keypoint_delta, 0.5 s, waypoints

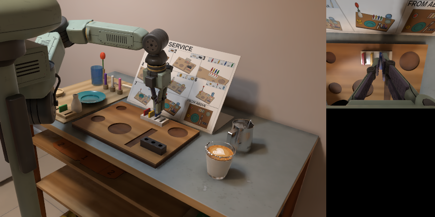R 7 466 992, 7 99 11, 81 0 -58, 6. Base. Camera 546, 2 43 90, 100 -6 0

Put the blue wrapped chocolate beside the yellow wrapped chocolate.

R499502500496501503504501498 B500500500
